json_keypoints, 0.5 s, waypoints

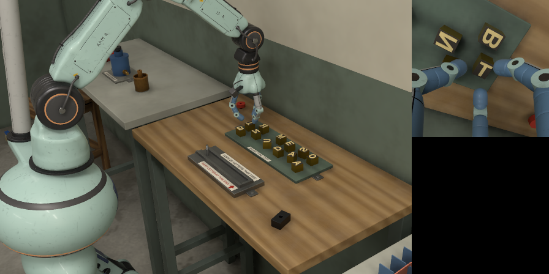R 515 -65 60, 0 1 -100, 9 100 1, 35, tips 0 -26 147, 22 13 147, -22 13 147. Base. Camera -289 -1203 756, 43 76 -48, 85 -53 -8
{"arm": {"points": [515.6, -66.0, 179.6, 512.8, -92.8, 59.4, 518.0, -37.9, 59.7], "thumb": [0.0, -25.7, 146.9], "index": [22.1, 12.7, 146.6], "middle": [-22.1, 12.7, 146.6]}, "base": [0.0, 0.0, 0.000]}

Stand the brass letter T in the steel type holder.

{"arm": {"points": [517.2, -64.6, 155.0, 514.1, -92.5, 35.1, 518.8, -37.1, 35.0], "thumb": [0.0, -25.9, 146.9], "index": [22.3, 12.8, 146.9], "middle": [-22.3, 12.8, 146.9]}, "base": [-0.1, 0.0, 0.000]}
